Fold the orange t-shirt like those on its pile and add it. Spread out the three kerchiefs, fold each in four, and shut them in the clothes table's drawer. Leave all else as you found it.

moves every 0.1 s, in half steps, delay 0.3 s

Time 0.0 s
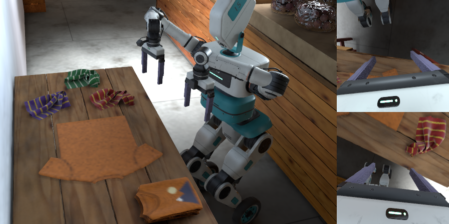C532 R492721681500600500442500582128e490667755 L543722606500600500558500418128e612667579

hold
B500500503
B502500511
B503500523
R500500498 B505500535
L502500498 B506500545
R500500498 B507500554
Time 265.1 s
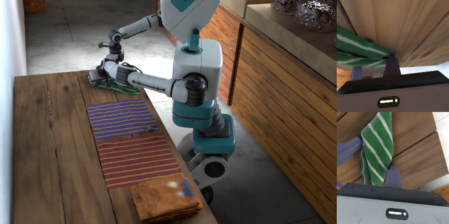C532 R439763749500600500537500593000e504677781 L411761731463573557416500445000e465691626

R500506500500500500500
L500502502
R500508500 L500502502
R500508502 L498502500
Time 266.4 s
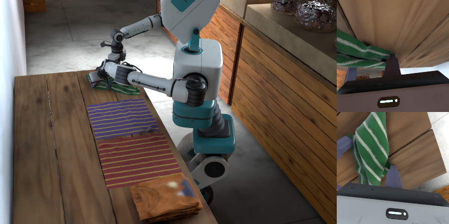C532 R441764755499600499540501592000e509679785 L410762727458573554421500439000e464688624

R515506541500506498500 L491520457494482496500
R515508543502506498500 L490522455494482494500
R515508543502506500500 L492524452494482494500
R517506543500506500500 L492526452494482494500
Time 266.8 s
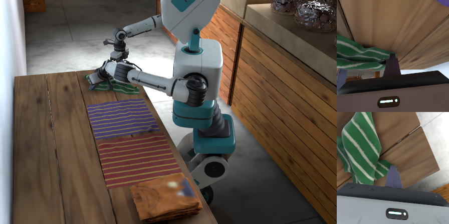C532 R444764761499600499543501590000e513680787 L408762721454574549428501431000e463686622

R517506543500506498500 L492526450494482494500
R513506541 L494528450493482492500
R513506537502504498500 L494528452491482493500
R513506537502506498500 L494528454492484495500
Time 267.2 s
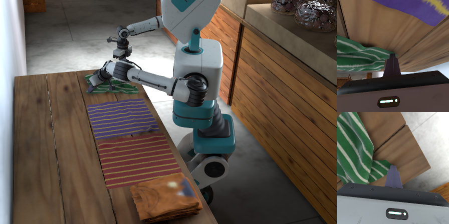C532 R448764771499600499547501588000e520682790 L407762712449575542438501422000e463682617

R511506533500506498500 L497528456494486494500
R510506529500504500500 L497528460493486492500
R510506525500504500500 L497528464493488492500
R508506521 L500526470494490494500
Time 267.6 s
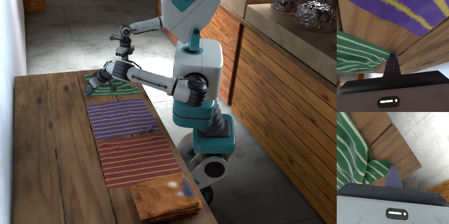C532 R450764777499600500550501587000e523683791 L406762705446577535446501416000e462680615

R503506516502502498500 L500526474494492494500
R503506512 L502524480
L503524484496496496500
L503522490
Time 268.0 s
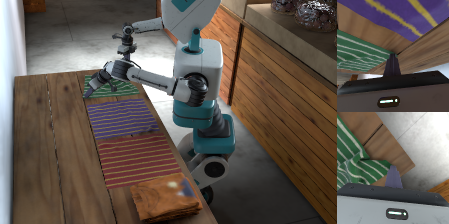C532 R452764783499600499552501585000e526685792 L405762698445578530453501412000e462678613

hold
hold
R498482500500498498500
R494458498500496498500 L501520492
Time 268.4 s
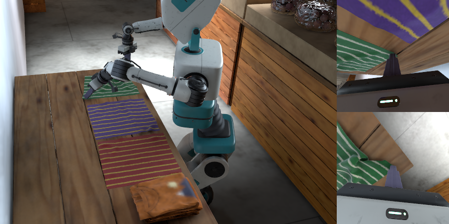C532 R452764784499600500552501585000e526685792 L405762697445578529455501411000e462678612

R483448493502492500500
R475452488502490502500
R452456474502488504500
R429460461504488506500
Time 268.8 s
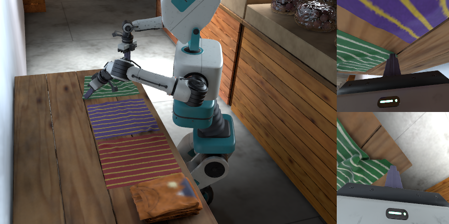C532 R452758783500600500551500586000e526683792 L405762697445578529455501411000e462678612

R414466451505486508500
R412476449503486508500e429468461
R416488454503490508500e439478463
R425496460505492510500e449492468
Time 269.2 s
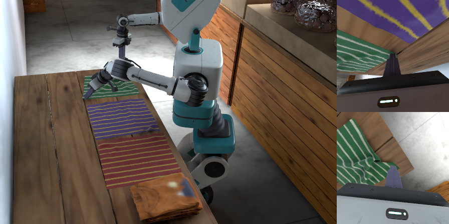C532 R440748777496600502543500590000e514678787 L405762697445578529455501411000e462678612

R429506465505494512500e456500471
R429506467503494512500e457498469
R431508469503494512500
R432514471503494512500
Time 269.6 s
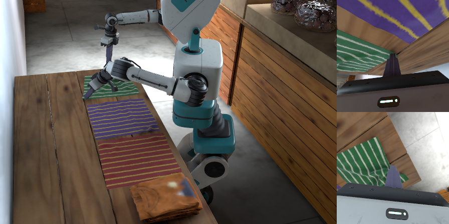C532 R423746767490599504535500594000e502675779 L405762697445578529455501411000e462678612

R432520475503494512500
R438522479505494510500
R463514487
R486506495
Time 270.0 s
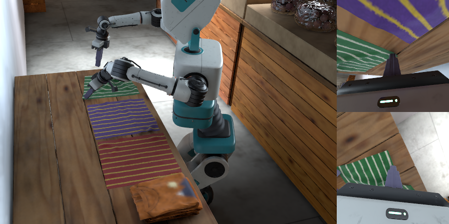C532 R408748760481598506531500595000e492676771 L405762697445578529455501411000e462678612

hold
hold
hold
hold
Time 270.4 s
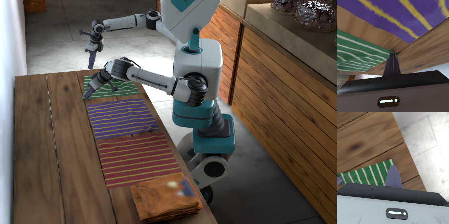C532 R401750757478597507529500596000e489677768 L405762697445578529455501411000e462678612

R498502502
hold
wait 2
R484522501500500502500 L502518494
R470540502500500506500
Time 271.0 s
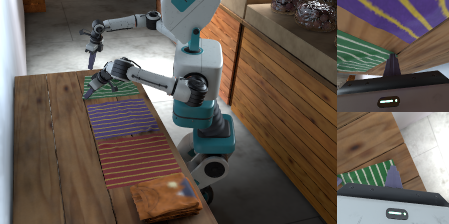C532 R401750758478597507529500596000e489678769 L405762697445578529455501411000e462678612

R470542500500498506500 L502516496
R478534500502498506500
R490530501
R496526500
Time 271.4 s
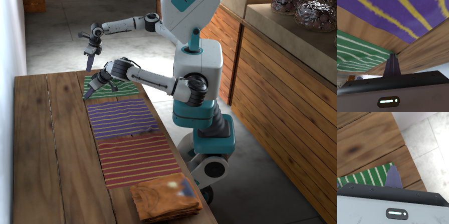C532 R397756758475597507529501596000e487681767 L405762697445579528455501411000e462678612

R498520500
R498516500
hold
hold
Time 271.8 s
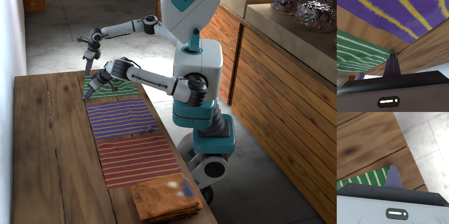C532 R395762758473596508528500596000e486684766 L405762697445579528455501411000e462678612

hold
R500502500
R500502500498502498500
hold
R500504500
R500506500
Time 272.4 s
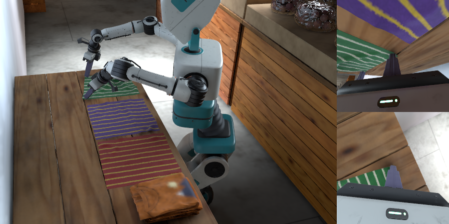C532 R396763758473596508529500596000e486684766 L405762697445579528455501411000e462678612

R498506500
R496508500
R492508501502498502500
R486508503502496502500
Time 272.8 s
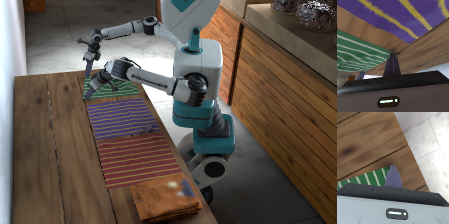C532 R396763758474596507529501596000e486684766 L405762697445579528455501411000e462678612

R478508506502496504500
R471506508500494506500
R465506511500492506500
R463506513503492508500
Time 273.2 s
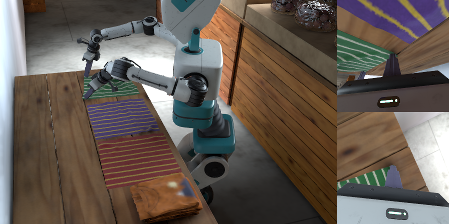C532 R394763758473596508528500596000e485685765 L405762697445579528455500411000e462678612

R463506513505492508500
R463506515505494508500
R467504511503494508500
R473504510502494506500
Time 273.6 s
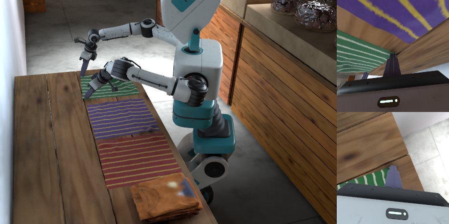C532 R387763760467594507522501598000e482688762 L405762697445579528455501411000e462678612

R478504506500496504500
R486504503500498504500
R494504502
hold
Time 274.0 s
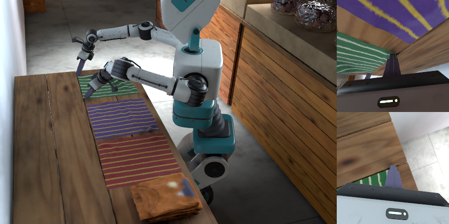C532 R381763762463593506518500598000e480690758 L405762697445579528455500411000e462678612

hold
R500476502502504496510
R504452504501510492509
R508444499497516490500
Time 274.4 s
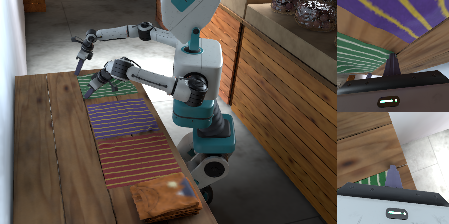C532 R380763762461592506517501599000e480690759 L405762697445579528455501411000e462678612

R512454501497518490517
R524462502497524490500
R538466501495528488517
R550468502493530487500
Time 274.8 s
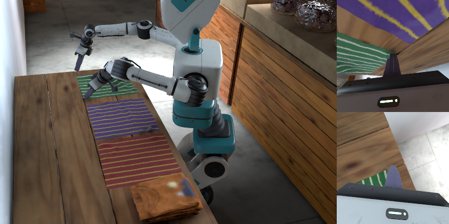C532 R381755762466594508524500597000e478686756 L405762697445579528455501411000e462678612

R560472499493530487509
R566476501493532489500
R566482501493532489507
R564488501493530487500
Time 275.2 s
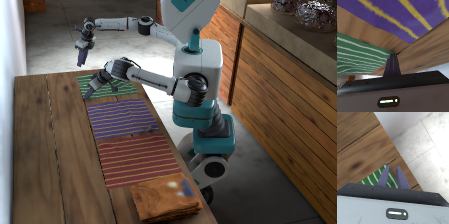C532 R389746762476596511543501590025e480680757 L405762697445579528455501411000e462678612

R558494501493530487505
R552500502493532491500
R550502502491532493505
R548504502492532495500e528492528
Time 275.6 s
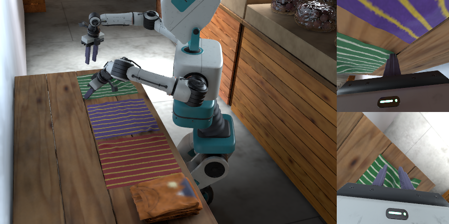C532 R405741762488599510565500576046e488675766 L405762697445579528455501411000e462678612

R546504502492532495504e528494526
R544506503492532495500e526498524
R544510505492532495505
R545510506492532495500
